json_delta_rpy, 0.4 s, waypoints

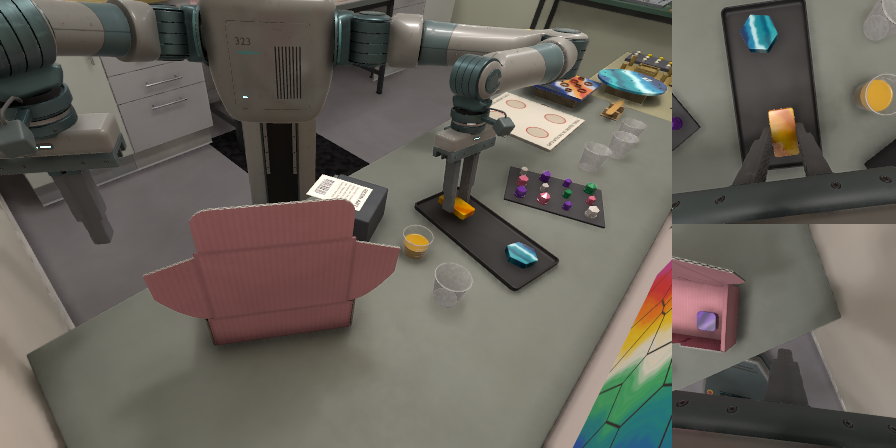R 648 -205 167, 0 0 -100, 13 -99 0, 0. L 434 404 39, 15 8 -98, 50 -86 1, 37. Base. Camera 1047 75 550, -73 8 -68, 7 100 5

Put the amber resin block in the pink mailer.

{"right": {"position": {"x": -0.4, "y": -1.0, "z": 0.1}, "rotation": {"roll": 0.1, "pitch": 0.0, "yaw": -0.3}}, "left": {"position": {"x": 16.9, "y": -24.0, "z": 101.3}, "rotation": {"roll": 0.2, "pitch": 0.2, "yaw": -5.4}, "grip": 0.21}, "base": {"forward": -0.1, "left": -0.1, "turn_left": 0.0}}
